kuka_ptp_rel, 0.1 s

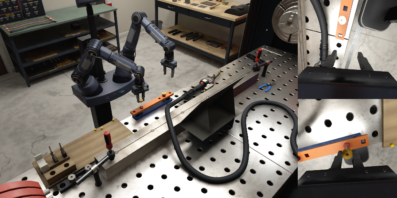R joints -30 48 4 88 -22 58 -123, 417 38 989, 0 0 -100, -16 -99 0, 28. L joints -14 15 -33 102 -13 61 89, 373 346 1055, 0 0 -100, -99 -17 0, 59. Torso joints 557. Base. Camera 1516 -765 1988, -63 50 -59, 64 77 -2

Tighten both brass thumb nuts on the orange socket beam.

R: GRIP(1.4)
L: PTP_REL {A1 -2.74, A2 1.67, A3 -2.04, A4 -0.18, A5 1.59, A6 -0.60, A7 6.32}
L: GRIP(54.0)
